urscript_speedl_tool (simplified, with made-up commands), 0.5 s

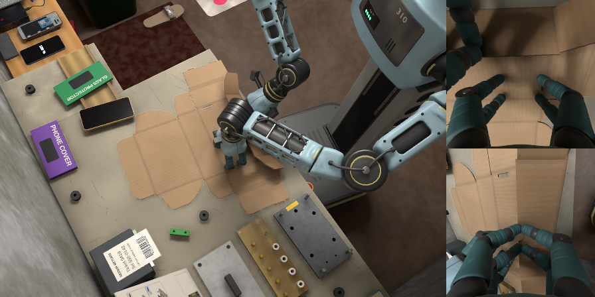R 111 1070 531, -49 85 -20, 79 53 32, 0, tips 19 -5 127, 19 8 126, -19 8 126, -19 -4 127. L 74 1096 448, -1 100 0, 35 0 -93, 50, tips 19 32 131, 19 -33 131, -19 -33 131, -19 33 132. Base. Camera 1114, 5 92 39, 100 -5 0

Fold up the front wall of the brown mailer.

right: speedl(in_tool([0.000, -0.026, -0.056, -0.02, -0.01, 0.02]), a=5)
right: rq_move(255)
right: set_thumb([0.000, 0.013, -0.009])
right: set_index([0.000, -0.016, -0.011])
right: set_middle([0.000, -0.016, -0.010])
right: set_ring([0.000, 0.016, -0.012])
left: speedl(in_tool([-0.002, 0.001, 0.001, 0.00, 0.00, 0.00]), a=5)
left: rq_move(141)
left: set_thumb([-0.001, 0.002, -0.003])
left: set_index([0.000, 0.002, -0.001])
left: set_middle([0.000, 0.000, 0.000])
left: set_ring([0.000, 0.000, -0.004])
set_base([0.000, 0.000, 0.000])
